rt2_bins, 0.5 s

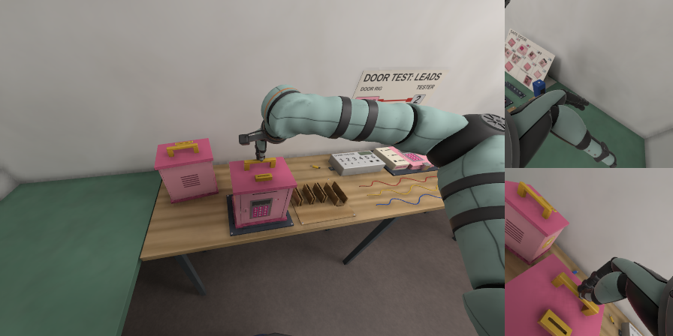R 542 -113 232, 2 0 -100, 100 1 2, 0, tips 12 36 105, 20 40 105, 5 41 104. L 361 441 410, 73 47 -50, 66 -67 33, 81, tips 13 10 103, 18 -89 104, 3 -89 105. Base. Head -10 32. Camera 168 -14 529, 73 -15 -66, -17 -98 3

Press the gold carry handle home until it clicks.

0 129 128 143 128 128 128 255 128 125 129 128 129 127 128 128 128 129 128 128 128 128 128 0 128 128 128 128 128 128 128 128 128 128 128 128 128 128
